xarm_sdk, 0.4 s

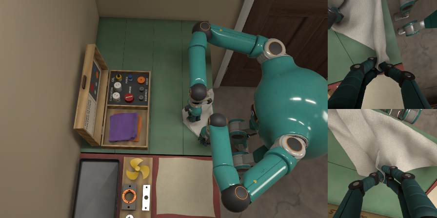R 440 2 803, 0 2 -100, -41 91 2, 0, tips 0 -5 145, 12 6 148, -12 -3 144. L 375 135 822, 1 0 -100, -93 38 -1, 0, tips 0 1 144, 12 -5 147, -12 -1 145. Base. Camera 615 608 2126, -3 -44 -90, -100 -2 4
right.set_servo_cartesian([440.2, 2.5, 803.1, 179.0, 0.5, -155.9])
right.set_gripper_position(0)
right.move_thumb(0.0, -4.8, 145.3)
right.move_index(11.5, 6.1, 147.6)
right.move_middle(-11.5, -2.5, 143.7)
left.set_servo_cartesian([375.0, 135.5, 821.9, -179.6, 0.0, -112.3])
left.set_gripper_position(0)
left.move_thumb(0.0, 1.1, 143.8)
left.move_index(11.5, -5.1, 147.4)
left.move_middle(-11.5, -0.9, 145.3)
base.move(0.0, 0.0, 0.0)

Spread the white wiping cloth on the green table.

right.set_servo_cartesian([433.9, -12.0, 860.6, 179.9, 0.3, -159.6])
right.move_thumb(0.0, 27.5, 121.8)
right.move_index(11.5, -22.1, 130.5)
right.move_middle(-11.5, -22.0, 131.4)
left.set_servo_cartesian([381.3, 125.8, 873.5, -179.6, 0.0, -112.5])
left.move_thumb(0.0, -28.4, 122.5)
left.move_index(11.5, 23.1, 129.7)
left.move_middle(-11.5, 21.9, 131.4)
base.move(0.1, 0.0, 0.0)
